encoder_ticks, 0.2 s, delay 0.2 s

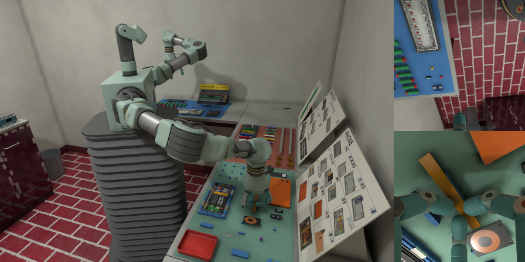R joints 91 58 -114 94 -113 78 -83, 485 -384 813, 0 1 -100, 12 -99 -1, 13, tips 0 -15 132, 12 7 132, -12 7 132. L joints 109 24 63 108 21 128 86, 164 588 1122, 0 0 -100, 0 -100 0, 142, tips 0 82 147, 71 -41 147, -71 -41 147. Torso joints 346. Base. Camera 281 -1075 1450, 2 91 -42, 100 -4 -6
3085,2706,746,3116,763,2938,1106,13,0,-15,132,12,7,132,-12,7,132,3292,2316,2762,3274,2290,3503,3030,142,0,82,147,71,-41,147,-71,-41,147,346,0,0,2048

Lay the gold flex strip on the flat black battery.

3092,2708,746,3120,764,2945,1103,11,0,-15,132,12,6,131,-11,6,131,3292,2316,2762,3274,2290,3503,3030,142,0,82,147,71,-41,147,-71,-41,147,346,0,0,2048
